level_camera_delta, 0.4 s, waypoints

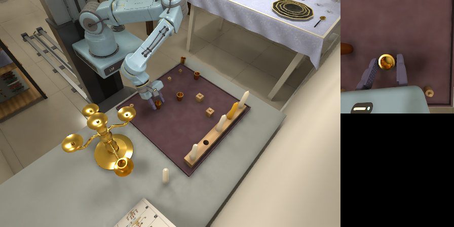R -56 647 495, 40 85 -34, -65 0 -76, 43. Camera 684, 2 82 58, 100 -2 0

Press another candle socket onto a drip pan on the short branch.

R505504502500500500457
